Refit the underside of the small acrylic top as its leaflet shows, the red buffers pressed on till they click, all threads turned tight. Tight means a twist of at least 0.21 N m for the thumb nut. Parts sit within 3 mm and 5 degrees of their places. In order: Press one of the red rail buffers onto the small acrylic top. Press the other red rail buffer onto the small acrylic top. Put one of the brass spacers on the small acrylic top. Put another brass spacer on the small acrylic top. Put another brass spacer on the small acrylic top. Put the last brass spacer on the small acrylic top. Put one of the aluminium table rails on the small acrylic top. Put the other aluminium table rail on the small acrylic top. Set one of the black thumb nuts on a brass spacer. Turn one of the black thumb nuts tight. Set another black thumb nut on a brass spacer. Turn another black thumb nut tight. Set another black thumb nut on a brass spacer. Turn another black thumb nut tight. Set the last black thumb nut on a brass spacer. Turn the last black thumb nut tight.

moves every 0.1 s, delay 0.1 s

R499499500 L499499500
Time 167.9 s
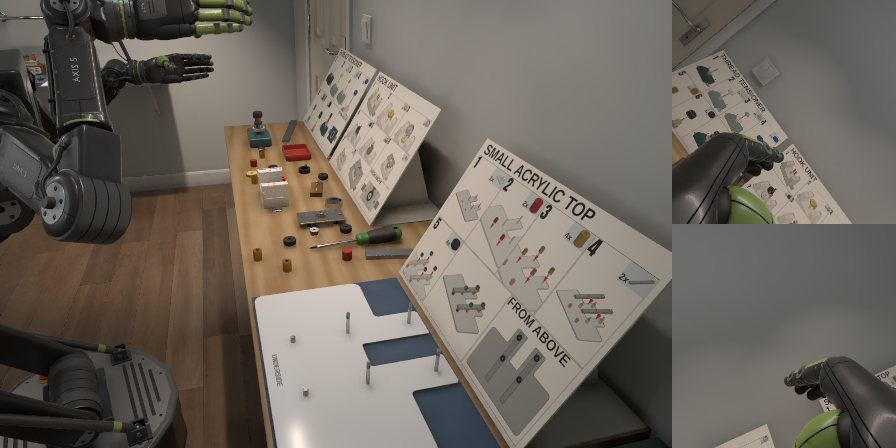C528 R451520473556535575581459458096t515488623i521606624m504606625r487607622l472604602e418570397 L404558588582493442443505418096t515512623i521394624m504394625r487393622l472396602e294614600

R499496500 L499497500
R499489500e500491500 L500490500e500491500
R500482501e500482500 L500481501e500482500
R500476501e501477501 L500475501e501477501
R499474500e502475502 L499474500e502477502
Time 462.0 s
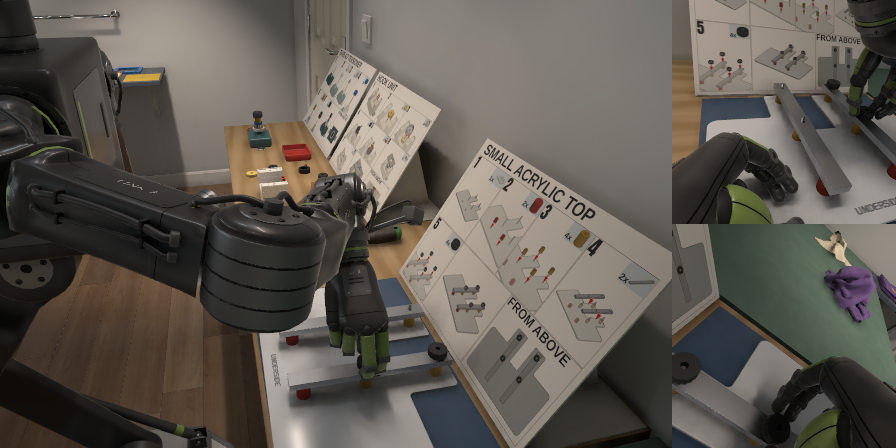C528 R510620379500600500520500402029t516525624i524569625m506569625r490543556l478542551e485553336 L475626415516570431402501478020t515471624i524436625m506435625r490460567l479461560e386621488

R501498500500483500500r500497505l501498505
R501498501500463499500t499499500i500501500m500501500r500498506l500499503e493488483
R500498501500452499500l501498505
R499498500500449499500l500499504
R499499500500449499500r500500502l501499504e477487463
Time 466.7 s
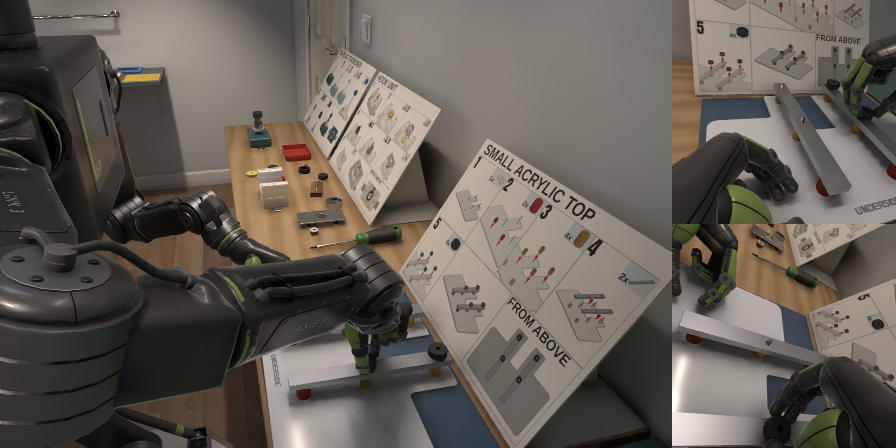C528 R509620379499600499532501595019t514531623i525564625m506566625r490540558l479540553e460544303 L475626415516570430402501478020t515471624i524436625m506435625r490460567l479461560e386621488

R500499499500528500500t503518494m499488496r500501499l500501499
R501499499500524500500t503517494l500501499e493506495 Le499501500
R501499499500513499500
Rt503516495i499490497m500489496r499501499
Rt503515495 Lm500496503
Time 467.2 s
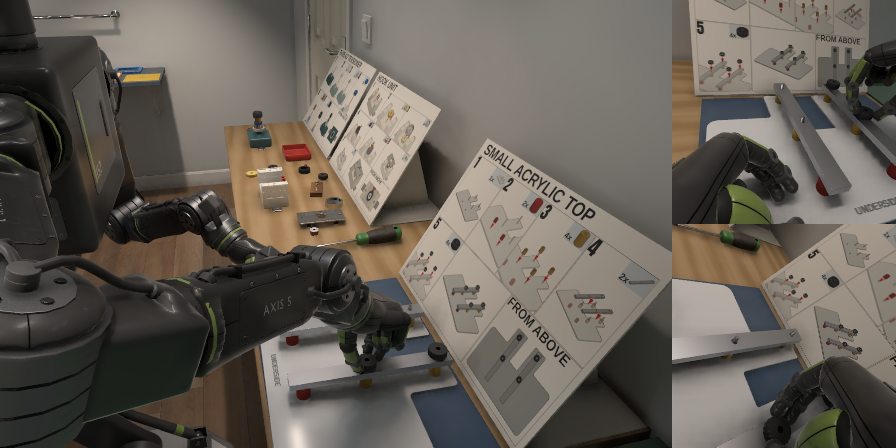C528 R509620379500600501565500576020t514531623i524564625m506566626r490541557l478542551e456545301 L475626415517570431402502478020t515471624i524436625m506435625r490460567l479461560e386621488

Rr499501499
Rt501509498i498495499m500494498
Rt500501500i499500500m500499500r501500500 Lm499496502
Rt500498500i499502500m499502500
Rt500497500i500504500m499504500 Lm499496502
Rt500496500i500504500m500504500
Rm500503500
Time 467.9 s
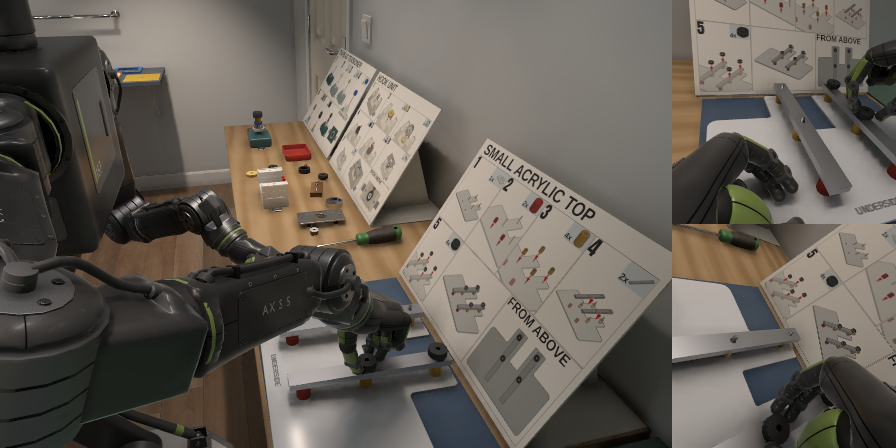C528 R509620379500600500565500576026t515528624i524568626m506569626r491542556l478542551e456545301 L475626415517570431402502478020t515471624i524436625m507435625r490460567l479461560e386621488

Rm500501500
hold
R500499501499494501500 Lm499496502
R500499501499483501500t500499500r500499501l500500501
R500499501500475500500r499499502l500499502
R500499501500471499500t500498500r499499504l500499503
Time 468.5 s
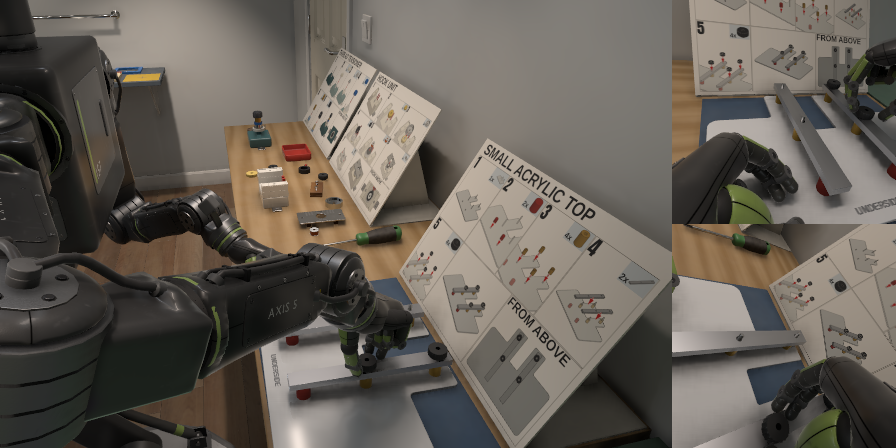C528 R509620378499600499556501583030t515525624i524570626m506571626r491542557l478542551e457544301 L475626415517570431402502478020t515471624i524436625m506435625r490460567l479461560e386621488

R500499501500467499500e510509508
R500500501500464500500l501498503e512516510
R500500501500460500500r500500502l501498503
R500500501500456500500m500499500r500500502l501499503
R501499501500454499500r500500502l501499502
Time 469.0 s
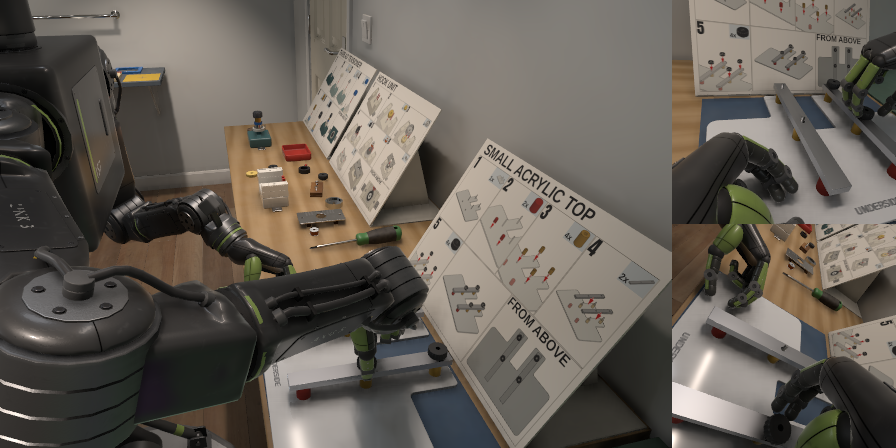C528 R509620378500600499495501600032t514524624i524570626m506571626r490541561l479539555e463549306 L475626415517570431402502478020t515471624i524436625m506435625r490460567l479461560e386620488

R500500501500454499500r500500502l500500502e529503529
R500500501500467500500t501500501r500500502l500500502
R501499501499486500500r500500502
Rr500500502
Rl500500501 Lm498496503
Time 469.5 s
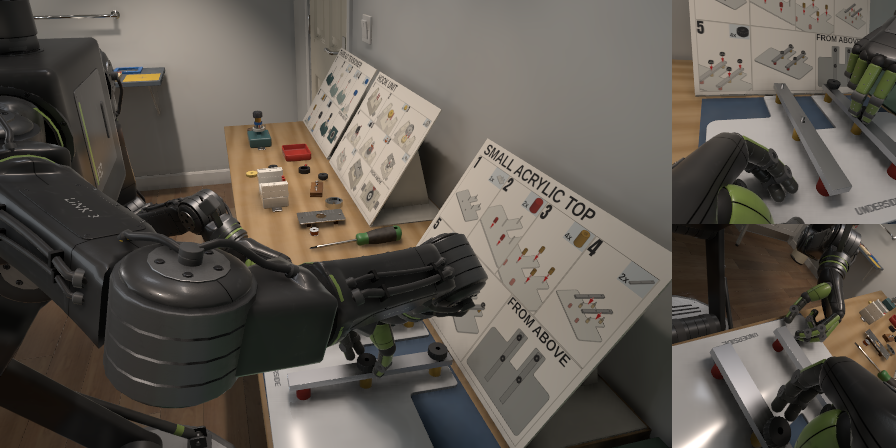C528 R510620378500600501436500577032t515523624i524570626m506570626r490541564l479539559e474551317 L475626415516570431402501478020t515471624i524436625m506436625r490460567l479461560e386622488

Rt500503500i500496500m500497500
Rt500506500i500494500m500494500r500500501
Ri500494500
Rt500505500i500494500m500499500
Rt500502499i499497499m500497498 Lm499496502
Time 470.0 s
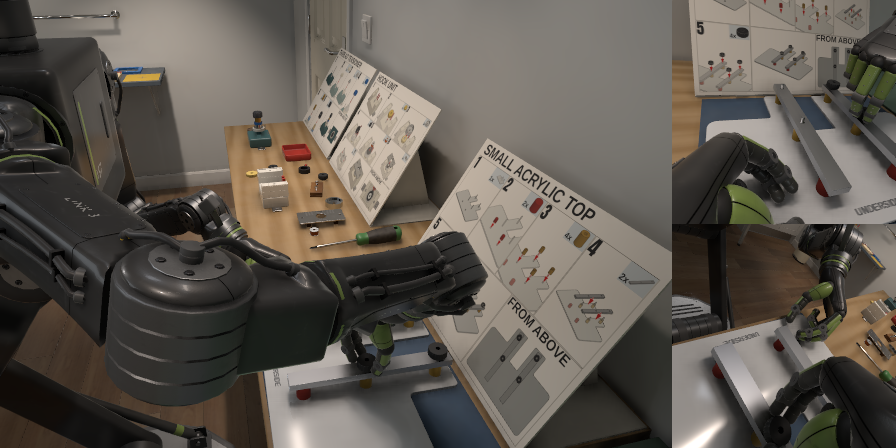C528 R510620378500600500436500577023t515528625i524565626m506567626r490540566l478539560e474551317 L475626415517570431402502478020t515471624i524436625m506436625r490460567l479461560e386621488

Rt501516495i498491497m500490496r500500498l501501498
R500499500500501500500t502526490i498487495m500485494r500500497 Lm500496502
R500499500500513500500t502524491m500487495l501501497
R500499500500531500500t502526490i498487495m500485494r500500497
R500498500500540500500t502524491i497488496m499486494r500500497l500500498
R500498500500542500500t504526490i497487496m499483493l500500498
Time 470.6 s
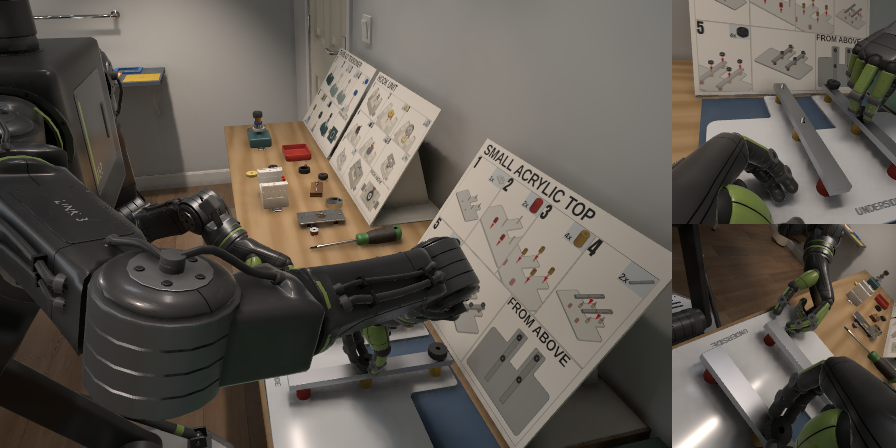C528 R509620378500600499454500589019t514531624i525562625m507567625r490541563l479540557e470551313 L475626415516570431402501478020t515471624i524436625m506436625r490460567l479461560e386621488

R501498501500540500500t506529488i497486495m498481492r500500497l500500498e477490479
R502498500500537500500t508529488l500501498
R502498500501535499500t508528488i497487495r500501497l500501498
R503498500500532499500t509527490i497488496m500482493r500501497l500501498
R503498499500529500500t509525490i497489496l500501498 Lm499497502
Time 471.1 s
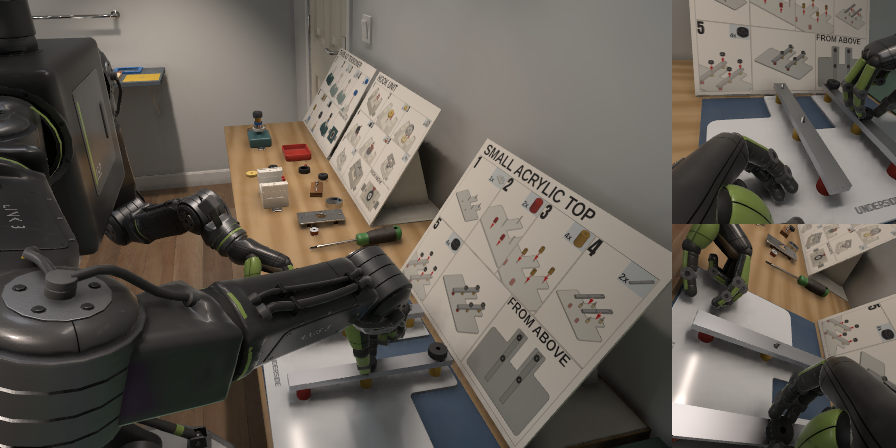C528 R508620379499600500523501597018t512532623i524561625m506567626r490541559l478541554e459548303 L475626415517570431402502478020t515471624i524436625m507435625r490460567l479461560e386622488

R503498499500526500500t509524491m500483493r500501498l500501498
R503498499500522499500t510523492i497490497m498484494
R504498498500517499500t510522492i498491497r500501499 Lm499498502
R504498498500511499500t511521492i498492497r500501499
Rt511520493
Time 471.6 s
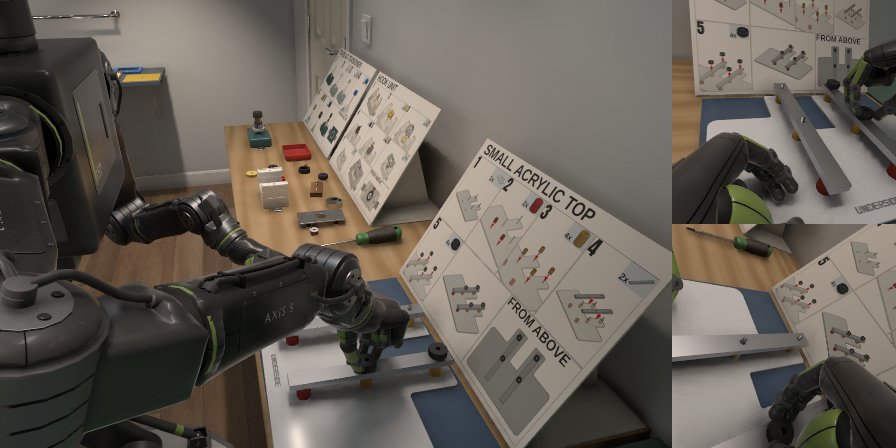C528 R508620379499600500561500579018t511531624i524561625m507568626r490542556l478542551e456547301 L475626415517570431402502478020t515471624i524436625m507435626r490460567l479461560e386622488

Rm499485494
Ri497490497
Rt510519494i497491497m500486495 Lm498498502
Rt504509498i499496499m500494498
Rt500499500i500501500m500501500
Rt500498500i500502500m500503500
Rt500496500i500504500m500505500
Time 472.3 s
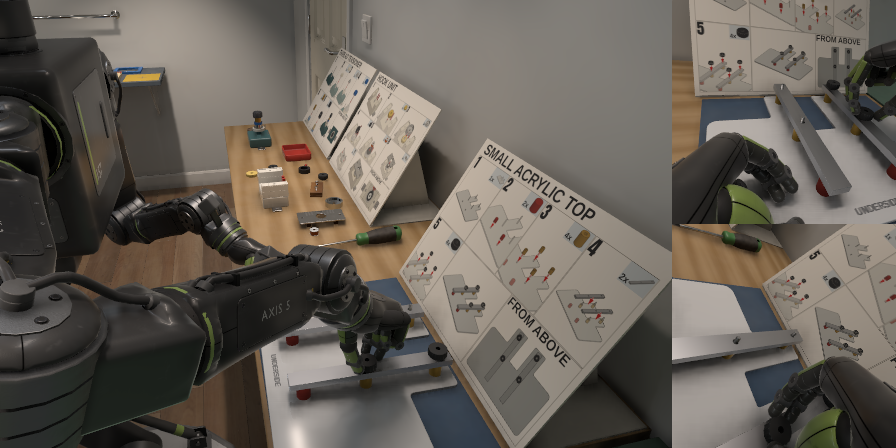C528 R509620379500600500564500577021t512530624i525564626m506568626r490543556l478542551e455547300 L475626415517570431402502478020t515471624i524436625m506436626r490460567l479461560e386622488

Rt501493500i499506500m500506500r500499502l500499501 Lm499497501
Rt502494500i499506499m500502499r500498506l501498505
Ri498506499m500499499r500499504l500499504
Ri499502500r500498504l501498506 Lm500497502
Ri499499500r500499505
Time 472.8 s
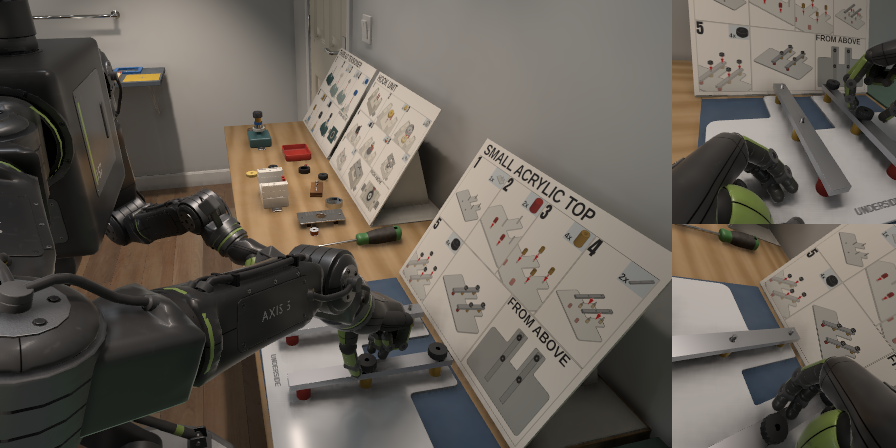C528 R509620379500600500565500576034t514523624i524572625m506572625r490541560l478540555e455547300 L475626415517570431402502478020t515471624i524436625m506436625r490460567l479461560e386622488

hold
Ri500499500l500500502
Rr500500502
Rt501498500i500502500m500502500
R500493501501502502500 L502494502
R500485501503504504500 L506478503e519498501
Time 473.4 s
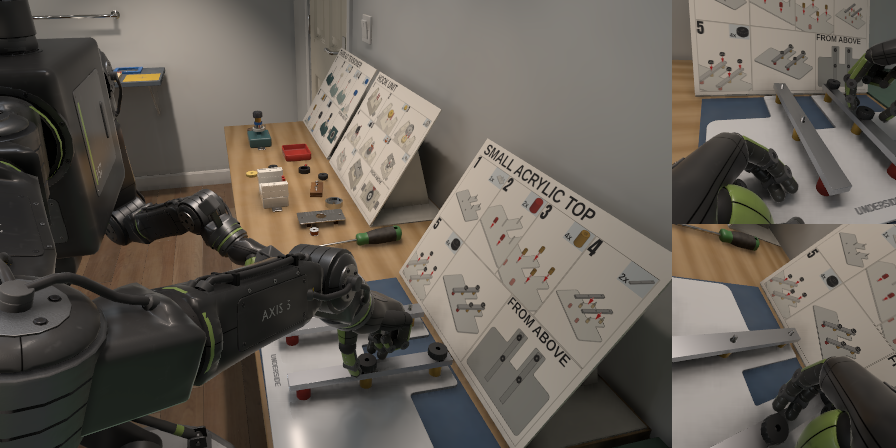C528 R509620379500600500565500576034t514522624i524571625m506571625r490540566l479539559e455547300 L475626415517570431402501478020t515471624i524436625m507435625r490460567l479461560e386622488

R500484503506506506500 L511459504m500500501e536495506
R501489505508509508500 L513450506499499500500m500502499e548491512
R501493507509510509500 L515448510498498500500e552487514
R500494509510510509500 L517449514497497500500m500502498e551483516
R500495509511511509500 L520458523497496499500e538483517
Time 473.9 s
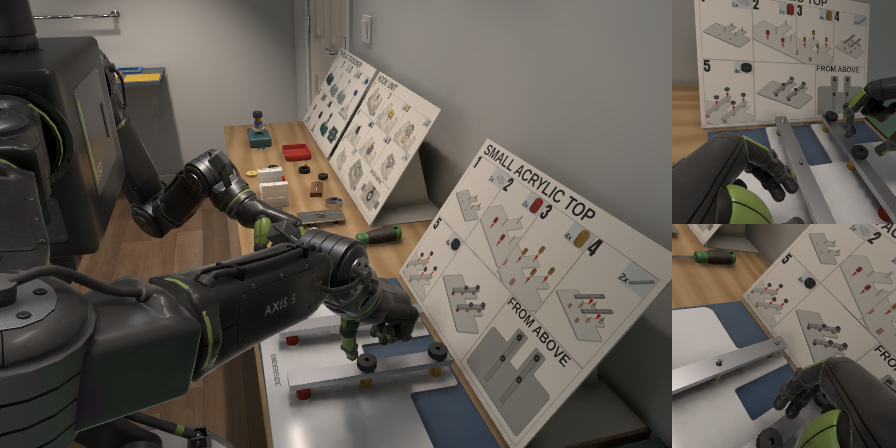C528 R509614381489599512574500567037t515521624i523573625m506573625r490540566l479539559e455546300 L481606417517570430403500477020t515471624i524436625m506435626r490460567l479461560e406618492

R499496508511511508500 L524469534497496499500
R499496508511510507500 L523483544497496499500
R499497508511510507500 L520494550497496499500
R499498509512511507500 L514500553497496499500
R498497509512511506500 L510501555497496498500
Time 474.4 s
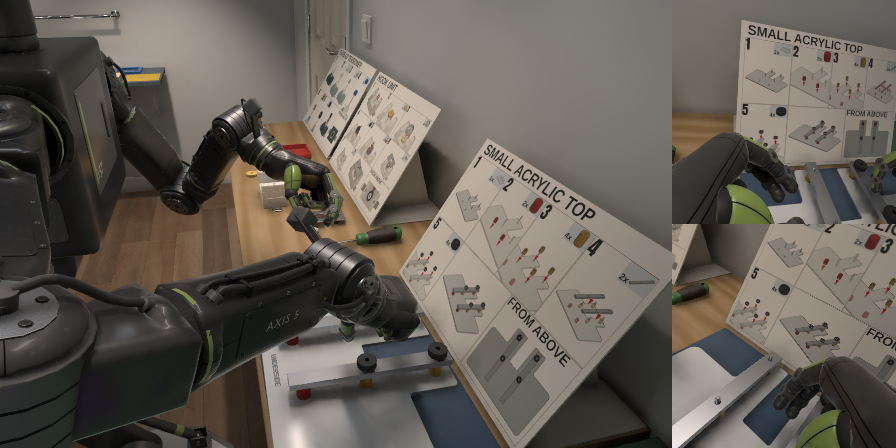C528 R509612386479591535586500551037t515521624i523573625m506573625r490540566l479539559e454547300 L493593437523566428405500469019t515471624i524436625m506436625r490460567l479461560e415611505

R498498508512510505500 L507501555497496498500
R498498508513510505500 L504501555497496499500
R498499508513511505500 L500501556497496499500
R498498509513511504500 L496500556497496499500
R498498509511509503500 L489501554497496499500
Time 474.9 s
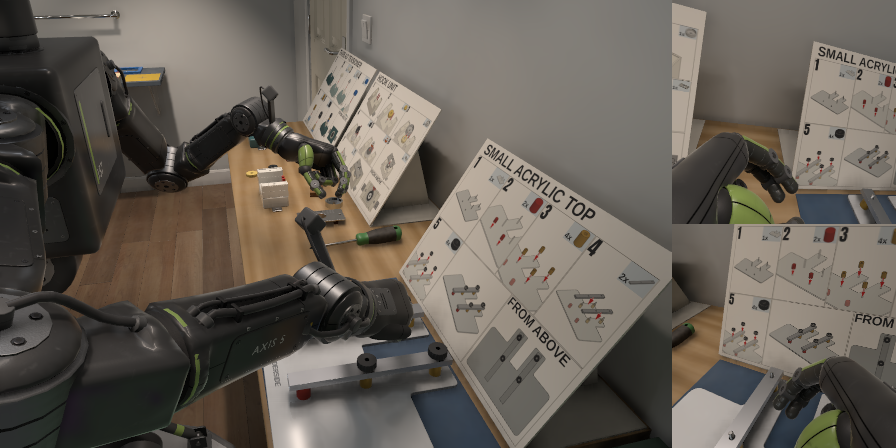C528 R509611392479577560595500532037t515521624i523573625m506573625r490540566l479539559e452549299 L497593467530561427407500463019t515471624i524436625m506436625r490460567l479461560e400605522

R498499509509507502500 L482501551498497498500
R498499507505504501500 L481505542499497499500
R498499503502502500500 L484509531499498499500e467485512
L489508516
L495504506
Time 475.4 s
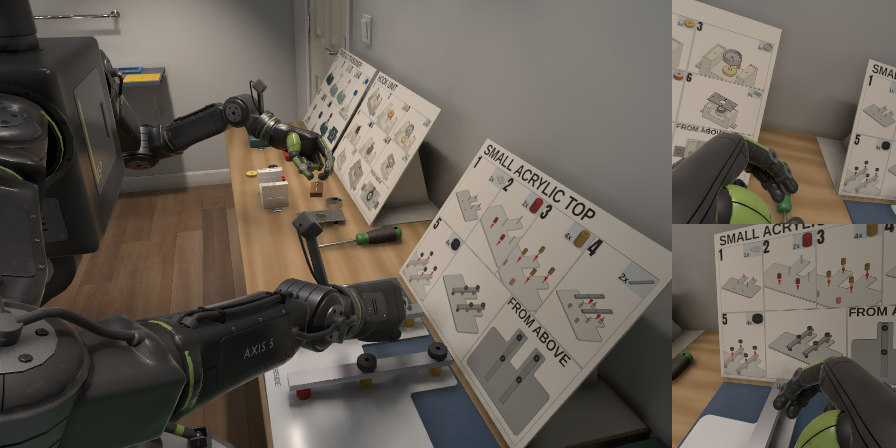C528 R509610396484568572598500521037t515521624i523573625m506573625r490540566l479539559e452551299 L489596492535558426410500457019t515471624i524436625m506436625r490460567l479461560e380596533

hold
R500499500
hold
hold
hold
R498499500
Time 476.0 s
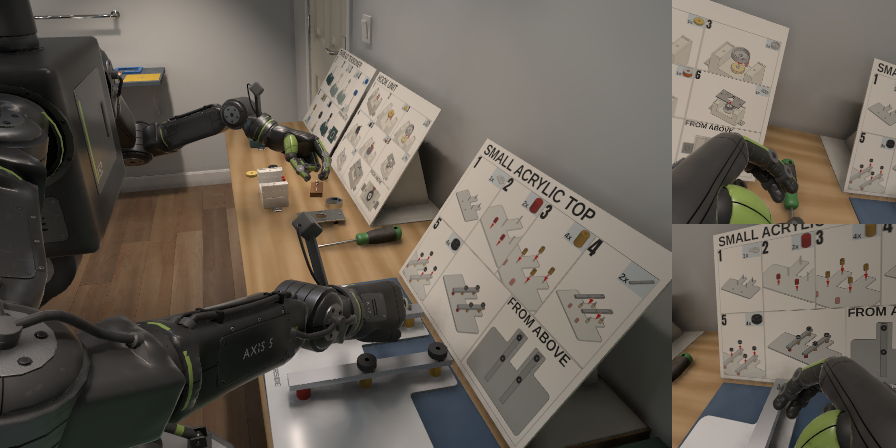C528 R509610396485568572598500521037t515521624i523573625m506573625r490540566l479539559e452551298 L488597493535557426410500457019t515471624i524436625m506436625r490460567l479461560e378595533

hold
hold
hold
B500503500
B501509500
B502518500
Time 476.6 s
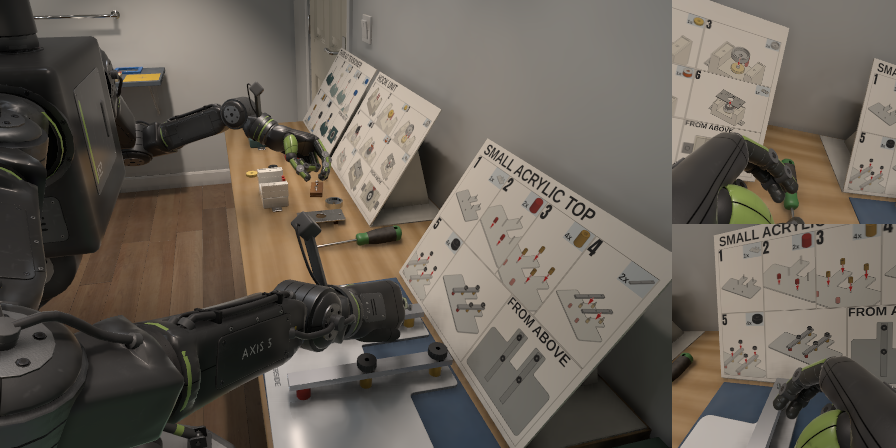C528 R508610396485568572598500521037t515521624i523573625m506573625r490540566l479539559e451551299 L488597493535558426410500457019t515471624i524436625m506436625r490460567l479461560e378595534

B502527500
B503536500
B504543500
B504549500
B504554500
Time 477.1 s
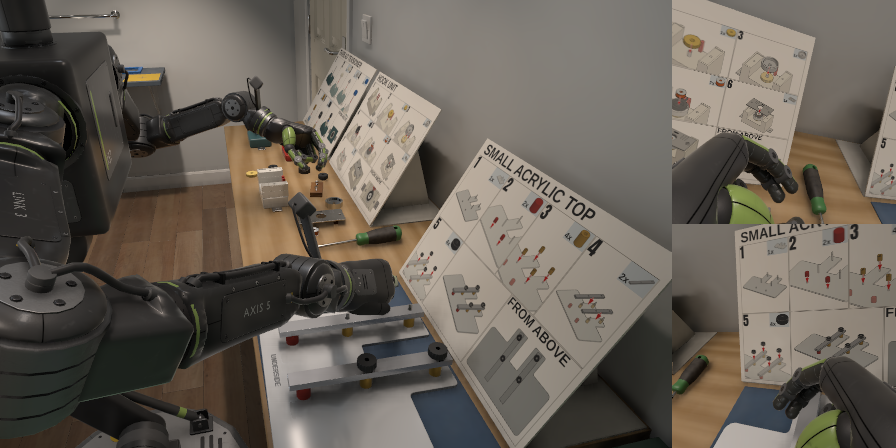C528 R506610412485568572598500521037t515521624i523573625m506573625r490540566l479539559e449551315 L486597509535558426410500457019t515471624i524436625m506436625r490460567l479461560e375595550

B505560500
B506562501
B506565501
B506566500
B506566500
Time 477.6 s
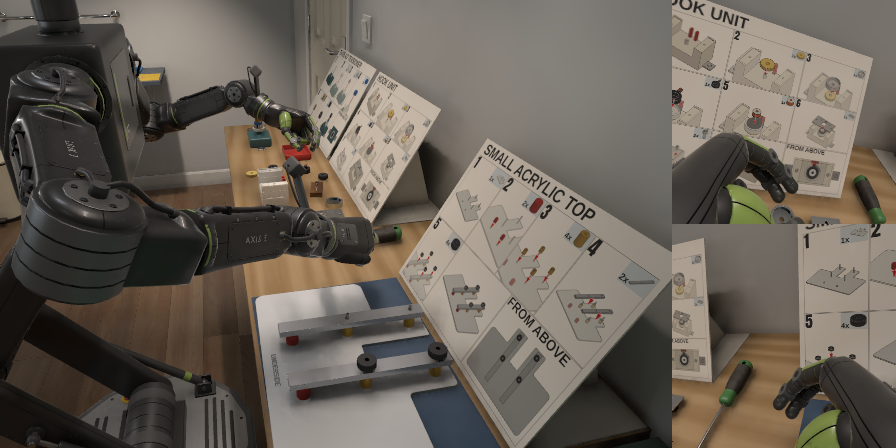C528 R501610445485568572598500521037t515521624i523573625m506573625r490540566l479539559e444551347 L481597542535557426410500457019t515471624i524436625m506436625r490460567l479461560e370595582

B505565500
B505562500
B505559500
B505555501
B504548501
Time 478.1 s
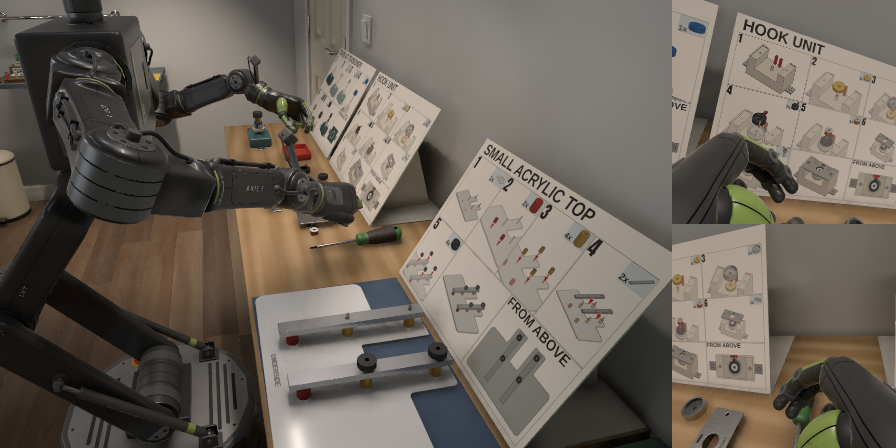C528 R496610480485568572598500521037t515521624i523573625m506573625r490540566l479539559e439551382 L475597577535557426410500457019t515471624i524436625m506436625r490460567l479461560e365595617

B504542500
B503535500
B502526500
B501518500
R500499497 B501510500
